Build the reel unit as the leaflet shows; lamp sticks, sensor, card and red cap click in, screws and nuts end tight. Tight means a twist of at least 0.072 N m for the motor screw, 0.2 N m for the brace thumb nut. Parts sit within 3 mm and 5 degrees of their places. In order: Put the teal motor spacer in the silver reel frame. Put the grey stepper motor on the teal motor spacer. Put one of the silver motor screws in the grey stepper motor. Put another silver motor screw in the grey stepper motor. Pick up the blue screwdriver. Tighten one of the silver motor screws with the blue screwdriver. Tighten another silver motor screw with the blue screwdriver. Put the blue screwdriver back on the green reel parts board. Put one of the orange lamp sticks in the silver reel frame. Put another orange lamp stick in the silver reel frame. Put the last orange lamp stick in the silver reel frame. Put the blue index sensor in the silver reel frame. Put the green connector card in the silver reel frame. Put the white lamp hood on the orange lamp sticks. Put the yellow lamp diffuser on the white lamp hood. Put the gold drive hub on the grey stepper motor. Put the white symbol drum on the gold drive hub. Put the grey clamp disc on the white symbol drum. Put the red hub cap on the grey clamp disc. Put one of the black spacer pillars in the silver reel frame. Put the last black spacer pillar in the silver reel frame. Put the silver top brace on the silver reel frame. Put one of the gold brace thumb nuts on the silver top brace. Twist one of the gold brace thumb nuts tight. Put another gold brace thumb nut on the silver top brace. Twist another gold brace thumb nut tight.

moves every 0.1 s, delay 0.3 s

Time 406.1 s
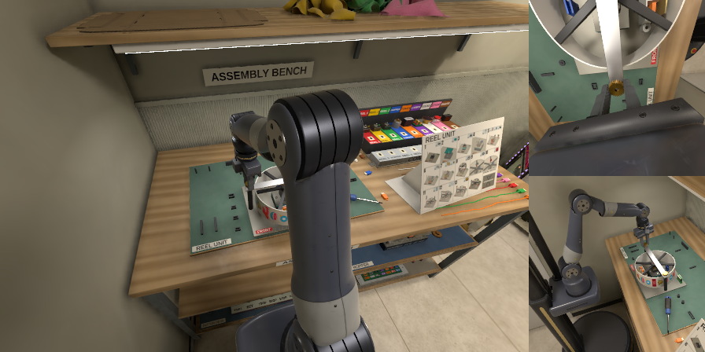C544 R491635378500600500533500406026e518537308

R501500499500554500510
R501500498500528500508
R501499499500497500500
R501499500500483500500
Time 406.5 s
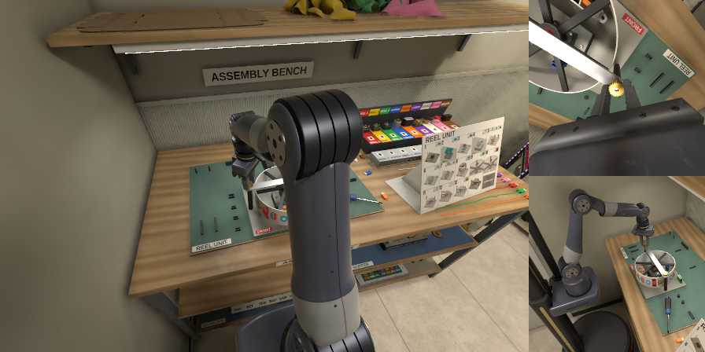C544 R491635378500600500458500409026e518538308

R501499500500480500500
R501499500500480500500
R500499499501477500500
R500499499500464500500
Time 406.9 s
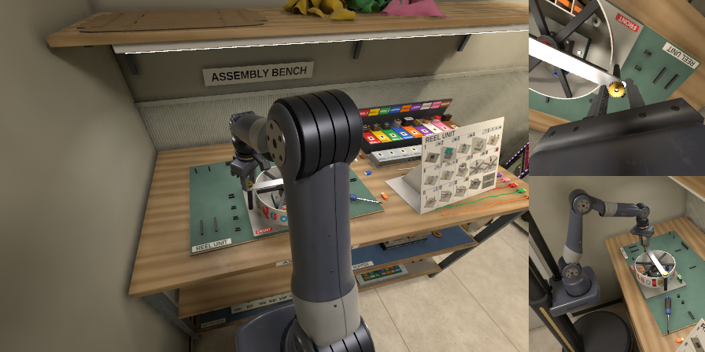C544 R491635378501600500450500414034e518538308

R501499499500449500500
R501499500500442500500
R501499500500440500500
R501499500500441500500
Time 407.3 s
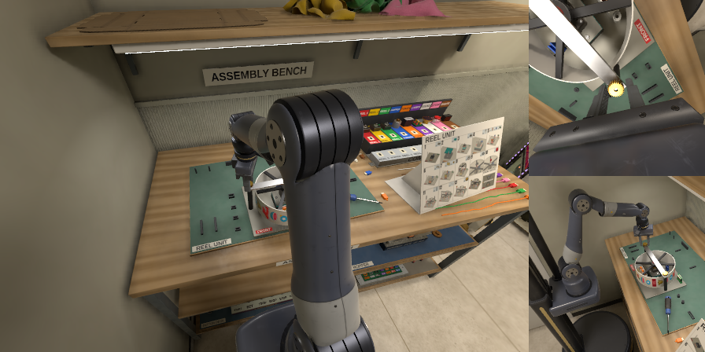C544 R491635378501600500494500400034e518537308

R501499499500440500500
R500499499500440500500
R500500499500440500500
R501500500500440500500
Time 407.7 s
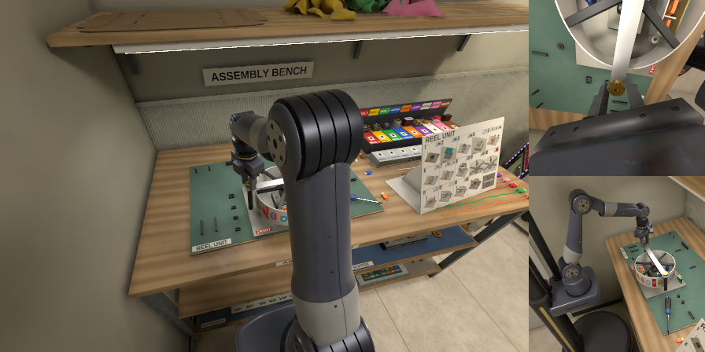C544 R491635378500600500566500425034e518537308

R501499500500441500500
R501499499500440500500
R501500499500441499500
R501500499500439499500
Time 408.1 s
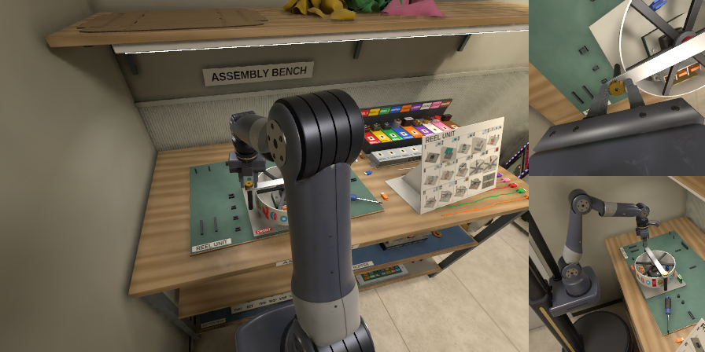C544 R491635378500600500599500515034e518537308

R500499499500441500500
R500499500500441500500
R501499500500441500500
R501500499500440500500
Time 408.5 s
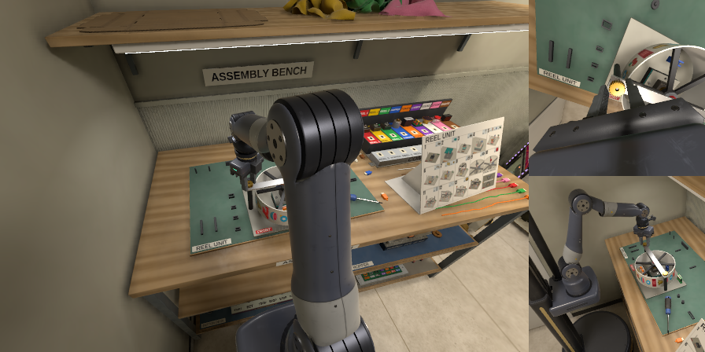C544 R491635378500600500550500587034e518537308

R501500499500440500500
R501499499500440500500
R501499500500441500500
R501499500500441500500
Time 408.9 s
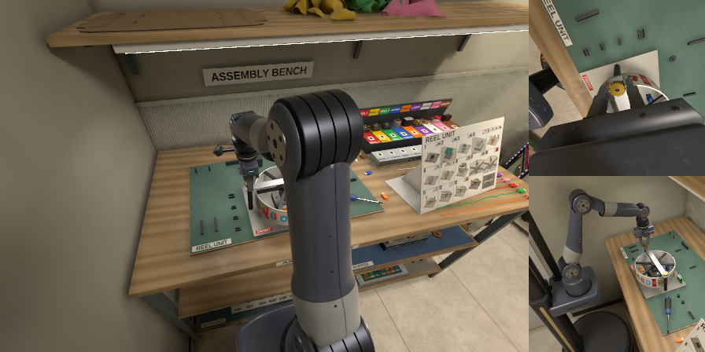C544 R491635378500600500464500593034e518537308

R501500499500444500500
R501500499500465500500
hold
hold
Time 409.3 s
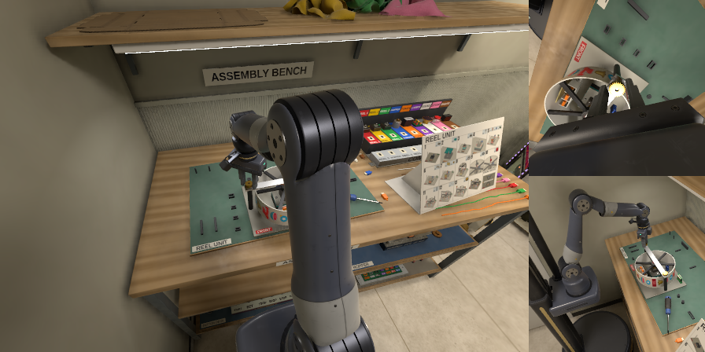C544 R491635378500600500405500532034e518538308

hold
R500499499501525500488
R500499499501549500500
R501499499500558500500
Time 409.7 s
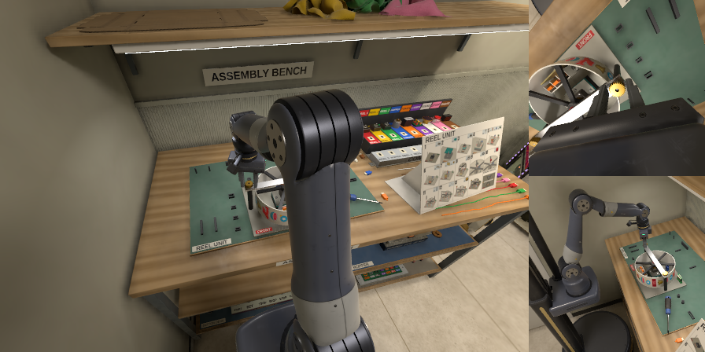C544 R491635378500600500401500511034e518538308

R501499500500559500500
R501499499500560500500
R501499499500560501493
R501499499500560501504
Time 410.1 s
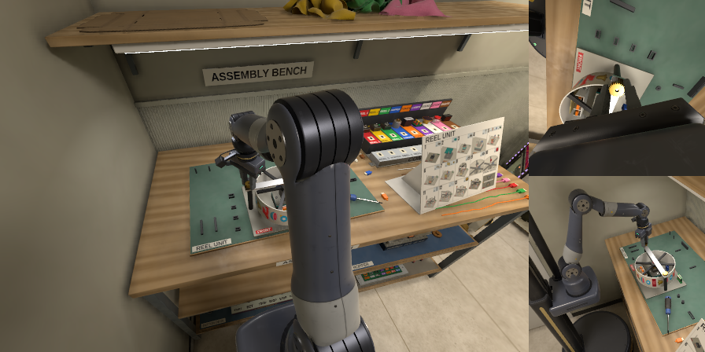C544 R491635378501600500430500572026e518537308

R502499499500560500500
R502499499500561500500
R502499498500560500500
R501499498500559500500
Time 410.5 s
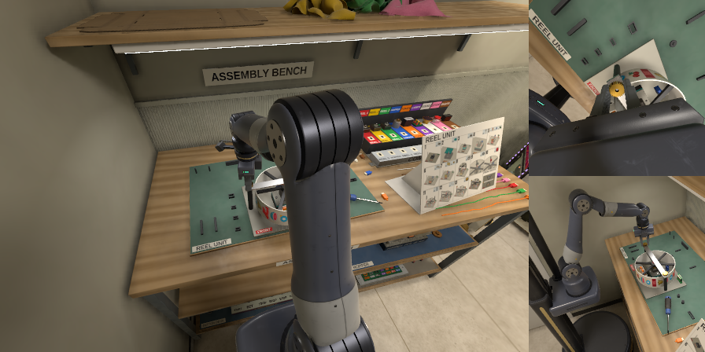C544 R491635378500600500512500599026e518537308

R501499498500559500500
R501499498500559500500
R501499498500557500500
R501499498500543500500
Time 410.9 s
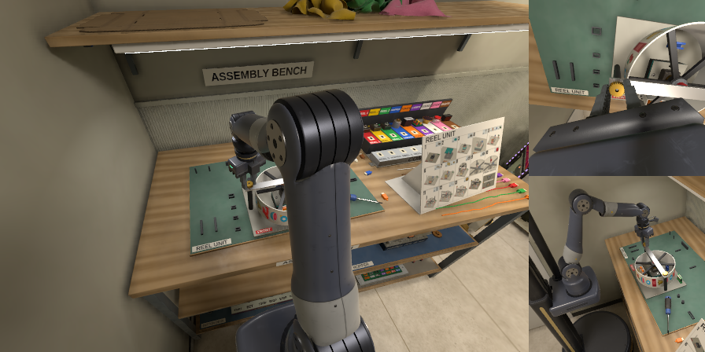C544 R491635378500600500585500553026e518538308

R501499498500528500500
R501499498500522500500
R500499498500520500500
R500499498500520501500
